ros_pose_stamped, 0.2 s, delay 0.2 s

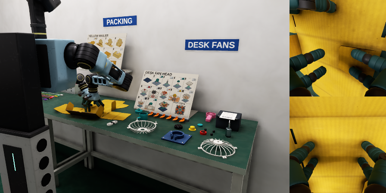R 423 -24 16, 1 0 -100, 0 100 0, 87, tips 19 -51 131, 19 52 131, -19 50 131, -19 -50 131. L 527 46 21, 0 -50 -87, -1 87 -50, 41, tips 19 29 113, 19 -29 113, -19 -29 113, -19 29 113. Base. Camera -736 -784 455, 92 32 -24, 33 -94 0
right_pose: {position: {x: 0.4233, y: -0.0237, z: 0.0163}, orientation: {x: -0.002, y: 1.000, z: -0.001, w: 0.004}}
right_gripper: {position: 0.0866}
right_thumb: {thumb_x: 0.0185, thumb_y: -0.0508, thumb_z: 0.1311}
right_index: {index_x: 0.0186, index_y: 0.0520, index_z: 0.1310}
right_middle: {middle_x: -0.0186, middle_y: 0.0498, middle_z: 0.1312}
right_ring: {ring_x: -0.0186, ring_y: -0.0500, ring_z: 0.1313}
left_pose: {position: {x: 0.5271, y: 0.0464, z: 0.0212}, orientation: {x: -0.005, y: 0.966, z: -0.257, w: 0.001}}
left_gripper: {position: 0.0413}
left_thumb: {thumb_x: 0.0186, thumb_y: 0.0288, thumb_z: 0.1130}
left_index: {index_x: 0.0186, index_y: -0.0287, index_z: 0.1131}
left_middle: {middle_x: -0.0186, middle_y: -0.0288, middle_z: 0.1131}
left_ring: {ring_x: -0.0186, ring_y: 0.0287, ring_z: 0.1131}
base: {forward: 0.0000, left: 0.0000, turn_left: 0.000}

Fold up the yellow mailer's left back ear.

right_pose: {position: {x: 0.4230, y: -0.0249, z: 0.0066}, orientation: {x: -0.002, y: 1.000, z: 0.000, w: -0.001}}
right_gripper: {position: 0.0688}
right_thumb: {thumb_x: 0.0185, thumb_y: -0.0468, thumb_z: 0.1312}
right_index: {index_x: 0.0186, index_y: 0.0470, index_z: 0.1310}
right_middle: {middle_x: -0.0186, middle_y: 0.0516, middle_z: 0.1317}
right_ring: {ring_x: -0.0186, ring_y: -0.0509, ring_z: 0.1311}
left_pose: {position: {x: 0.5287, y: 0.0545, z: 0.0589}, orientation: {x: -0.008, y: 0.963, z: -0.270, w: 0.003}}
left_gripper: {position: 0.0689}
left_thumb: {thumb_x: 0.0186, thumb_y: 0.0492, thumb_z: 0.1305}
left_index: {index_x: 0.0186, index_y: -0.0457, index_z: 0.1301}
left_middle: {middle_x: -0.0186, middle_y: -0.0458, middle_z: 0.1301}
left_ring: {ring_x: -0.0186, ring_y: 0.0469, ring_z: 0.1303}
